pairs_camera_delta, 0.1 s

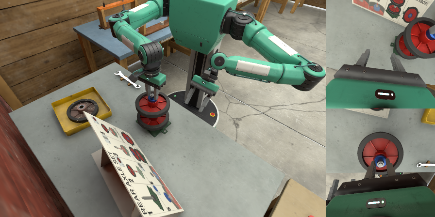R -47 -59 830, -1 68 73, -83 -42 37, 30. L 137 -15 830, -42 87 26, -75 -49 44, 64. Base. Camera 764, 2 -68 -73

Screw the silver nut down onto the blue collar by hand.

R: position x=+0 y=+1 z=+0 rotation rx=+0.1 ry=-18.9 rz=-20.0 | L: position x=+0 y=+0 z=+0 | base forward=+0 left=+0 turn_left=+0.0
